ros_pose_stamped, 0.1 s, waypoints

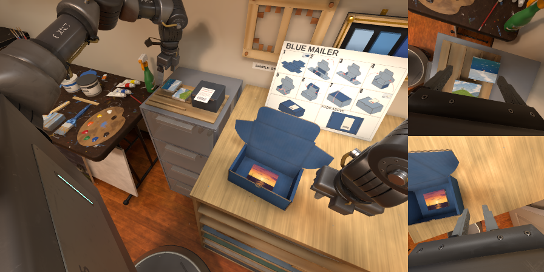R 548 -167 120, 25 8 -96, 31 -95 0, 30. L 560 594 104, -11 25 -96, 88 48 2, 101. Base. Camera 205 -134 584, 39 52 -76, 77 -63 -3
right_pose: {position: {x: 0.5481, y: -0.1669, z: 0.1204}, orientation: {x: -0.978, y: -0.158, z: -0.132, w: 0.019}}
right_gripper: {position: 0.0299}
left_pose: {position: {x: 0.5598, y: 0.5940, z: 0.1039}, orientation: {x: -0.503, y: -0.853, z: -0.080, w: 0.114}}
left_gripper: {position: 0.1015}
base: {forward: 0.0000, left: 0.0000, turn_left: 0.000}

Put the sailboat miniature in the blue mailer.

right_pose: {position: {x: 0.5481, y: -0.1670, z: 0.1201}, orientation: {x: -0.978, y: -0.159, z: -0.130, w: 0.020}}
left_pose: {position: {x: 0.5784, y: 0.6074, z: 0.0909}, orientation: {x: -0.524, y: -0.840, z: -0.087, w: 0.112}}
